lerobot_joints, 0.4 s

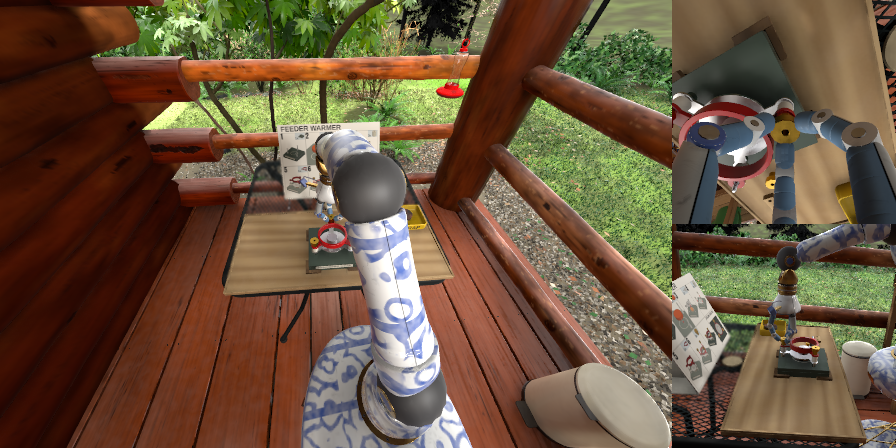R joints -19 28 -18 87 9 65 62, 555 56 843, 1 0 -100, 46 -89 0, 21, tips 0 -18 146, 17 9 146, -15 10 146. Torso joints 354. Camera 19 137 1379, 67 -12 -73, -18 -98 0
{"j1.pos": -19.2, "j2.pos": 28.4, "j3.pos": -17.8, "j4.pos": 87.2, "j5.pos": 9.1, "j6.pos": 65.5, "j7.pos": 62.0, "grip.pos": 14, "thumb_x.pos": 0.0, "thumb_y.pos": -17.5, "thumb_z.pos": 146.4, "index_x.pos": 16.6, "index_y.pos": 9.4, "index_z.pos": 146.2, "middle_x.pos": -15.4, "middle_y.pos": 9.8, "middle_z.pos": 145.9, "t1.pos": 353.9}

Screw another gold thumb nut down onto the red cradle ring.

{"j1.pos": -27.4, "j2.pos": 30.1, "j3.pos": -29.3, "j4.pos": 87.1, "j5.pos": 14.9, "j6.pos": 66.3, "j7.pos": 113.6, "grip.pos": 4, "thumb_x.pos": 0.0, "thumb_y.pos": -8.0, "thumb_z.pos": 141.9, "index_x.pos": 5.0, "index_y.pos": 1.7, "index_z.pos": 140.0, "middle_x.pos": -4.0, "middle_y.pos": 3.8, "middle_z.pos": 139.9, "t1.pos": 354.0}
